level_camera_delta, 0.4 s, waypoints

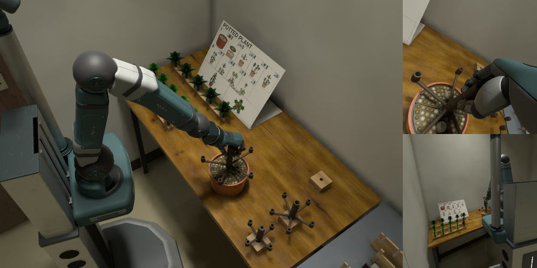R 96 1029 760, 2 100 4, 98 -3 21, 12, tips 16 33 124, 24 60 125, 6 60 125. Base. Camera 1976, 0 77 64, 100 0 0

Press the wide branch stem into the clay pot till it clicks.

R500505501498497500488t504527489i497485494m499489495
